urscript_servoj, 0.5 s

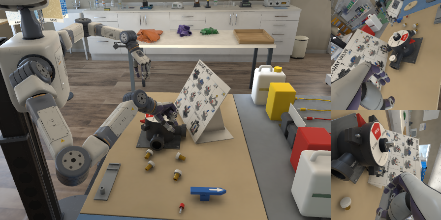R joints 31 50 -38 122 34 -60 -24, 561 -211 968, 60 -30 -75, 45 89 0, 23, tips 16 19 124, 16 71 125, 6 44 73, -10 41 66, -21 39 59. L joints 100 73 -104 117 100 -49 -15, 480 242 1024, 0 0 -100, -57 82 0, 35, tips 15 -22 124, 23 -71 125, 7 -72 125, -10 -40 66, -21 -40 59. Torso joints 727. Base. Camera 358 -1137 1552, 16 87 -47, 98 -19 -2
servoj([0.5371, 0.8812, -0.6638, 2.1303, 0.5984, -1.0420, -0.4158]) # right
rq_move(193) # right
set_thumb([0.016, 0.019, 0.124]) # right
set_index([0.016, 0.071, 0.125]) # right
set_middle([0.006, 0.044, 0.073]) # right
set_ring([-0.010, 0.041, 0.066]) # right
set_little([-0.021, 0.039, 0.059]) # right
servoj([1.7530, 1.2660, -1.8099, 2.0405, 1.7458, -0.8576, -0.2584]) # left
rq_move(163) # left
set_thumb([0.015, -0.022, 0.124]) # left
set_index([0.023, -0.071, 0.125]) # left
set_middle([0.007, -0.072, 0.125]) # left
set_ring([-0.010, -0.040, 0.066]) # left
set_little([-0.021, -0.040, 0.059]) # left
set_torso([0.727])
set_base([0.000, 0.000, 0.0000])

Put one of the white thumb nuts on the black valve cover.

servoj([0.2946, 0.7904, -0.6686, 2.0203, 0.0946, -0.8903, -0.2448]) # right
rq_move(182) # right
set_thumb([0.015, 0.017, 0.124]) # right
set_index([0.014, 0.076, 0.125]) # right
set_middle([0.007, 0.044, 0.074]) # right
set_ring([-0.009, 0.041, 0.066]) # right
servoj([1.7534, 1.2661, -1.8103, 2.0416, 1.7436, -0.8589, -0.2562]) # left
set_index([0.024, -0.072, 0.126]) # left
set_base([0.000, 0.000, 0.0004])
